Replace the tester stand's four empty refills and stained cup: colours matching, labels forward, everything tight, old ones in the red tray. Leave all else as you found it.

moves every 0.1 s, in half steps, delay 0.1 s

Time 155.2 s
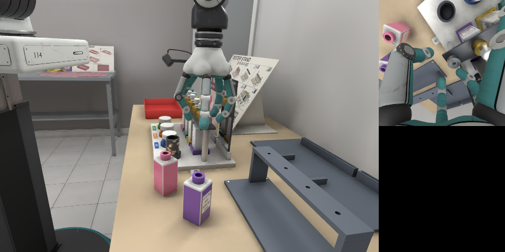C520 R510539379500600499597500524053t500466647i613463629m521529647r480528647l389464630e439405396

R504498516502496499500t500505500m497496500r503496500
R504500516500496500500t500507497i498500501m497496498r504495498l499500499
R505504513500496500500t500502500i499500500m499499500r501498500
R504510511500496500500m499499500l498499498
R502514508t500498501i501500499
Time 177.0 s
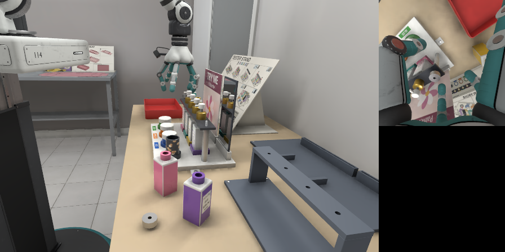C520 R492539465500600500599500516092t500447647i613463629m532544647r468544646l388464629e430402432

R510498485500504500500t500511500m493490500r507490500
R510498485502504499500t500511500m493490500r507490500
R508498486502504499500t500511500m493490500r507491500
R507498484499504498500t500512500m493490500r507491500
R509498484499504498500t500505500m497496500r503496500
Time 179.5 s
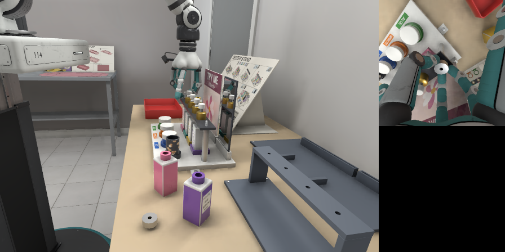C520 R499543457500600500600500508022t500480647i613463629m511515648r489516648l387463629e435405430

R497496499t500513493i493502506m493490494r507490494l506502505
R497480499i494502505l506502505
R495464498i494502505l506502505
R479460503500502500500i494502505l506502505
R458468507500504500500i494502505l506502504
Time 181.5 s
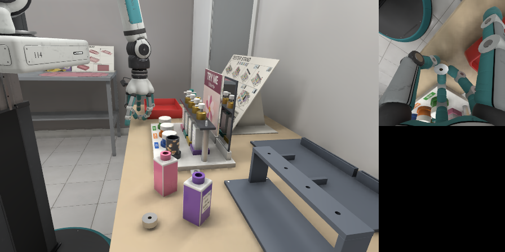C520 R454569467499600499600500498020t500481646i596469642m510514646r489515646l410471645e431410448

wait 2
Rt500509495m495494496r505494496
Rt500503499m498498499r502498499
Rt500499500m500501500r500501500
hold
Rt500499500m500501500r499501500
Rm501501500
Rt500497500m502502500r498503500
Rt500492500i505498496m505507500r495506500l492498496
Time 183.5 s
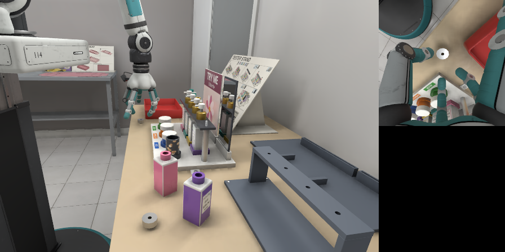C520 R457561464500600500600500502056t500464646i613464629m521529646r478529646l391465633e428405443

R561410437499488498500
R571416431499490498500
R577422428500494500500
R581430423498496501500l496498496
R583438422497496499500
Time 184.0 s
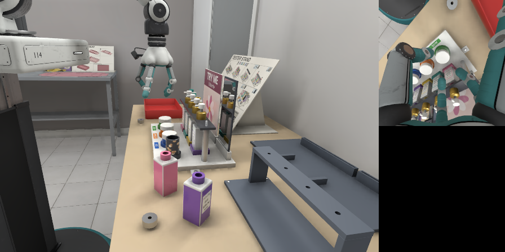C520 R473540448500600501599500510056t500464646i613464629m521529646r478529646l391465632e420394424

R584448424497496499500
R581462428
R574480436500496500500
R565498444499494498500
R553518452499494498500
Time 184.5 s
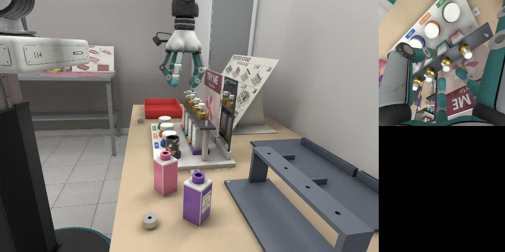C520 R498528428500600501599500515056t500464646i613464629m521529646r478529646l388464630e424395415

R541534463499494498500
R524542478
R509544491
R500544496
R498544497
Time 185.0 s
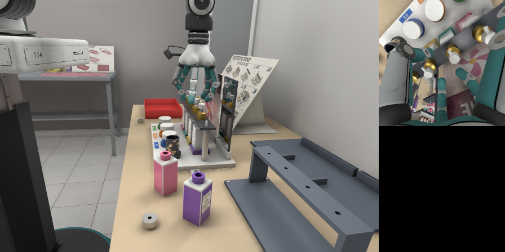C520 R506539421500600500598500518056t500464646i613464629m521529646r478529646l388464630e435401413

R497540499500500500500
R497534499
R497520499
hold
hold
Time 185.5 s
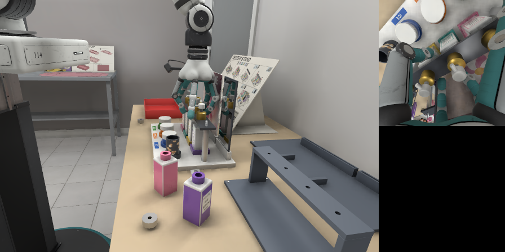C520 R506548421500600500598500518056t500464646i613464629m521529646r478529646l388463630e441406414

hold
Rt500501500m499500500r501499500l499500499
Rt500505500m497497500r502497500
hold
Rt500505500m498497500r502497500
Rt500505500m498497500r502497500
Rt500505500m498497500r502497500
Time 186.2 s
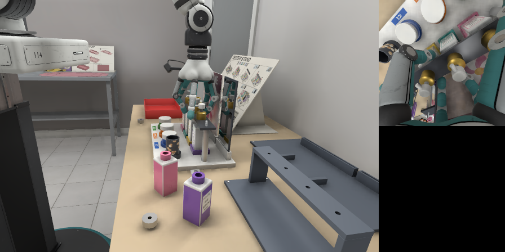C520 R506547421500600500598500518049t500469646i613464629m519526646r480527646l389464631e441406414

Rt500502500m498497500r502497500
Rt500499500m501500500r503497500
Rt500505498m498497499r502498499
Rt500514494i497501503m494491496r506492496l501500500
Rt500522489i494502505m490486492r509487492l504501503
Rt500522489m489485492r509485492l506502505
R499494498i494502505m490484492l505502504
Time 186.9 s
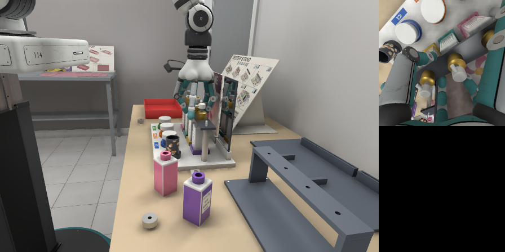C520 R506547421500600500598500518041t500473646i612464630m517524646r483524646l391464633e441406414

R499476498i494502505m492484492l503501502
R499456498i494502505r508485492l502501501
R499444498i494502504r507485493
R499442498i495501504
R496444497
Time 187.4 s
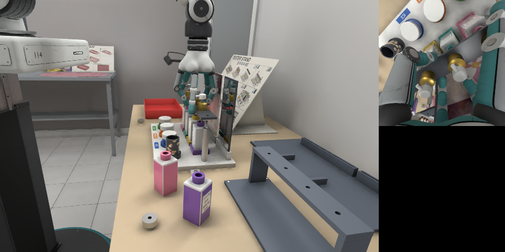C520 R506540421500600500598500518039t500474646i602467639m515524646r484524645l403469642e436402414

R498444497i495501503m493484492r507484493l496499497
R499448489i498501501
R499450478
R502446451i499501501m493483492
R508440424i497501502r506484492l496498497
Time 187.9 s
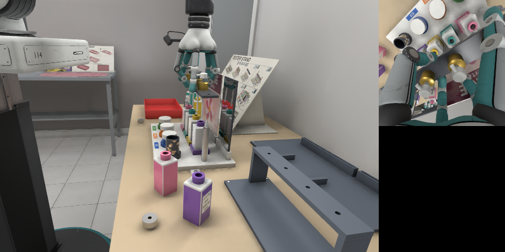C520 R506526419500600500598500518039t500473646i597469642m515524646r484524646l405469643e428397412

R519442403
R530450390t500521489i499500500m494483492
R538458383
R542466381i500500499r506484493
R545474384i498501501
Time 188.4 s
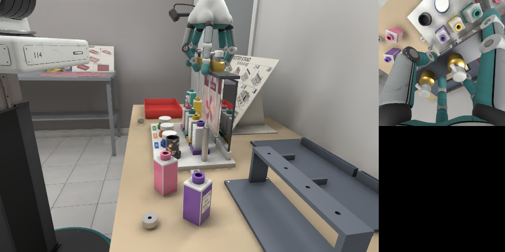C520 R512513396500600501598500518039t500473646i594469643m516523646r484523645l405469643e426396403

R550480383i496501502
R558486386i495501502
R562494388
R563504392
R563512399
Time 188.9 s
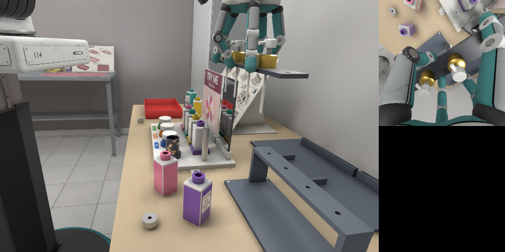C520 R528508362500600501598500518039t500473646i590470645m516523646r484523646l405469643e439406390

R557522413
R548530430i500501500m495483492r505483493
R538536445
R531542458
R523550471
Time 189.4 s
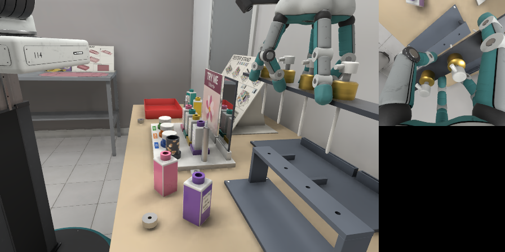C520 R543515339499600501598500518039t500473646i589471645m516523646r484523646l405469643e453427378

R515554482
R507552492
R501542497
R498522501m496482492r505483492
R497506502
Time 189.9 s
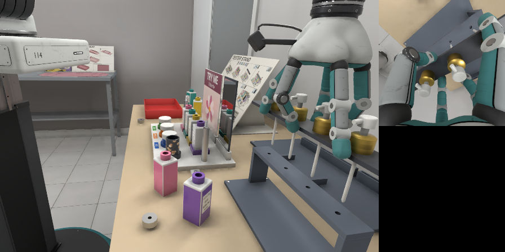C520 R547529334500600501598500518039t500473646i589471645m516523646r484523646l405469643e458439374

hold
hold
hold
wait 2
R497498504500498500500
R497502504
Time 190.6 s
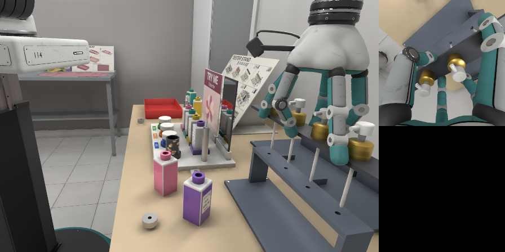C520 R547531334500600500598500518039t500473646i589471645m516523646r484523646l405469643e458439374

R497506502
R497508502
R498508501
R498508501m497482492r504483492
R497508499
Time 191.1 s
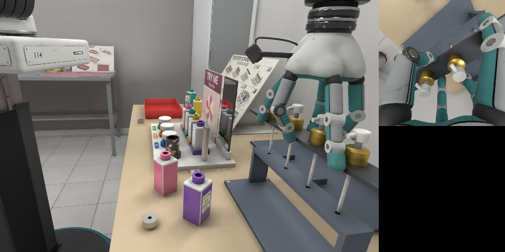C520 R547533335500600500598500519039t500473646i589471645m516523646r484523646l405469643e458439375

R497508499
R498508501
R498506501
hold
hold
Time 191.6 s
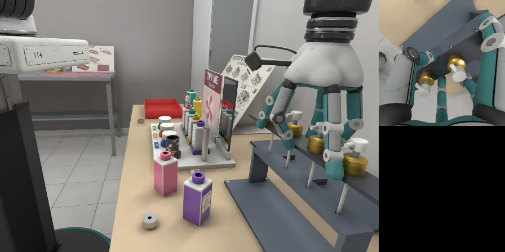C520 R547536335500600500598500519039t500473646i589471645m516523646r484523646l405469643e459441374

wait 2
R498516501
R498536501m498482492r503484493
R498544501
R498542501
R497540502
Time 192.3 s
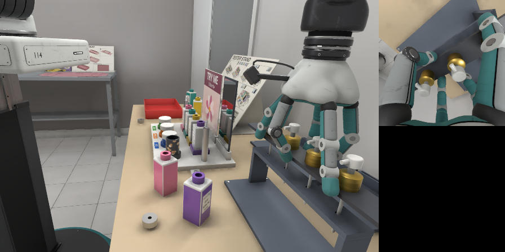C520 R547541335500600500598500519039t500473646i589471645m516523646r483522646l405469643e460444374

R497536502
R498520501
R497504499
hold
hold
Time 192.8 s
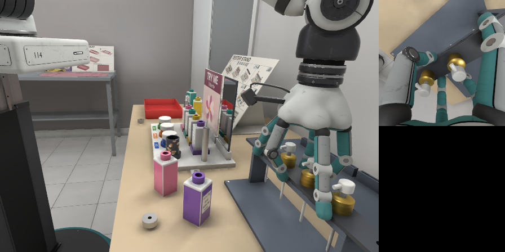C520 R547550335500600500598500519039t500473646i589471645m517523645r483522646l405469643e461448373

R498498501t500517492m498486495r504489495l496499498
Rt500506498m499495499r501496499l499500499
Rt500499500m501500500r499500500l501500500
Rr499500500l501500501
Rt500499499m501500499r499500499
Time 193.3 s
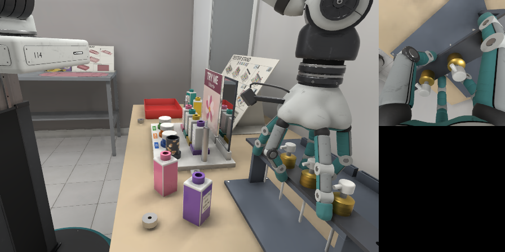C520 R547550335500600500598500519042t500471647i589471645m517524646r483524646l405469643e461448373

Rm501500499r499500499
Rt500496500i504499498m502502500r498502500l498500499
Rt500493500i509497495m505505501r496506501l493498495
Ri519494488m505506501r496506501l491498494
Rt500497500i515495490m503504501r497504501l489496491
R498494501i511497492m500501500r499501500l490497492
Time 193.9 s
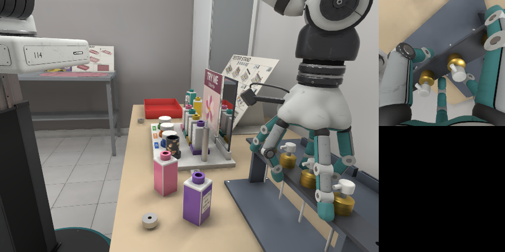C520 R547550335500600500598500519056t500464647i601467638m521529646r479529646l399467639e461448373

R498478501i507498495l494498495
R497462502l494499495
R494452506i504499497l496499496
R492448511i502499498
R489450522l496499496
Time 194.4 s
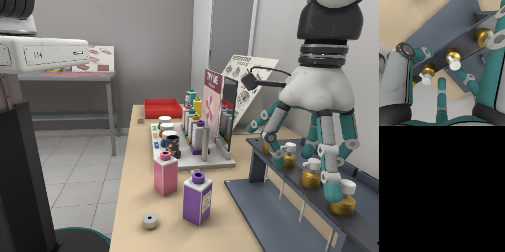C520 R547543336500600500598500519056t500464647i611464631m521529646r479529646l392465634e460444374

R483454535l496499496
R475458546
R467464552l496498496
R459478555
R454488553
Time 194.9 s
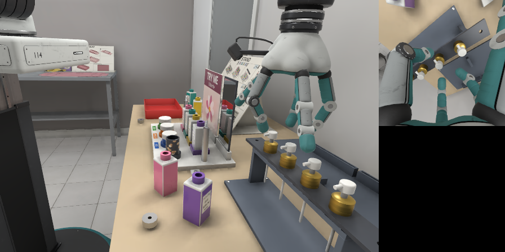C520 R542533345500600500598500519056t500464647i612463629m521529646r479529646l393466635e454429380

R459496546
R469498535
R482500517
hold
hold
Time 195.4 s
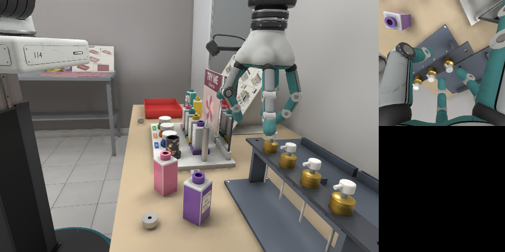C520 R533531356500600500598500519056t500464647i612463629m521529646r479529646l393465634e449418385

hold
Rl494499495
R498498501t500492503i497501503m505506503r496506503l498500498
Rt500475505i488504509m515520505r485520505l507502505
Rt500461503i479507515m525535503r475535503l519506512
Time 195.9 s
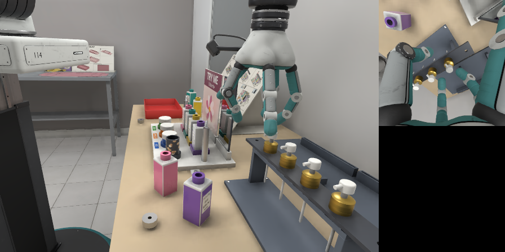C520 R533531356500600500598500519063t500460648i612463630m523532648r477532648l391465633e449418385

Rt500457498i476508515m527537498r473537498l522507513
Rm519527495r481527495
Rt500482495
hold
Rm502502499
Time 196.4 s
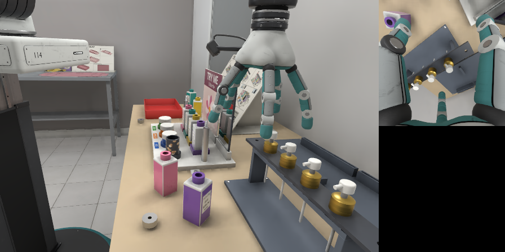C520 R533532356500600500598500519158t500412647i587472647m552572647r448572647l413472646e449418385

Rt500499500
R497496502t500506500i498501500m499499500r501499500l502501500
R495490512t500511501i495502500m497496500r503496500l506502500
R492482523t500512500i492503500m495493500r505493500l508503500
R490474535t500510500i490503500m494492500r506492500l510503500
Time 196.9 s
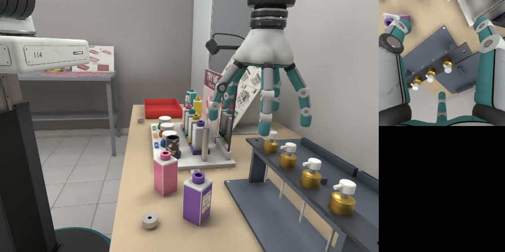C520 R533530357500600500598500519154t500417647i582473647m551570647r450570647l418473647e449418385

R486470544t500507500i490503500m494491500r506491500l510503500
R482466554500498500500t500505500i490503500m494491500r506491500l510503500
R479464562t500503500i491503500m494491500r506491500l510503500
R478464567t500504500i491503500m494491500r506491500l511504500
R476464568t500505500i491503500m494491500r506491500l511504500
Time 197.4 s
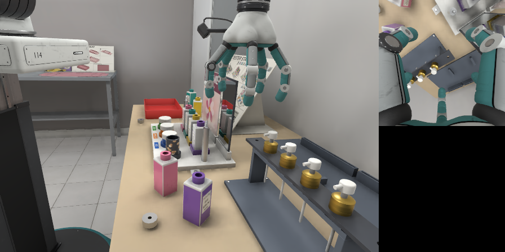C520 R529523370500600500598500520128t500427647i569478647m542558647r458558647l431478647e443409392

R473466567t500507500i490503500m494491500r506491500l511504500
R471470567500498500500t500508500i490503500m493491500r507491500l511503500
R468474566t500508500i490503500m493491500r507491500l511503500
R465478565t500508500i490503500m493491500r507491500l511503500
R461482565t500508500i489504500m493491500r507491500l511504500
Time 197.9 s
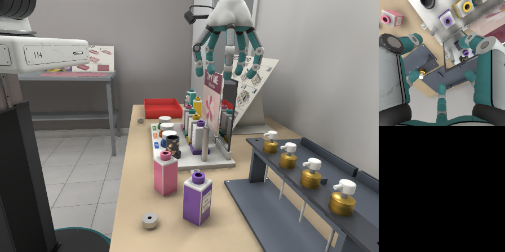C520 R521514390501600499598499521097t500438647i554482647m532544647r468544647l449483647e434401401

R456486565t500508500i489504500m493490500r507490500l512504500
R453494565t500509500i488504500m493490500r507490500l512504500
R454500562t500510500i488504500m493490500r507490500l512504500
R455506559501498502500t500511500i488504500m493490500r507490500l511504500
R458512555t500512499i488504499m493490499r507490499l511504499
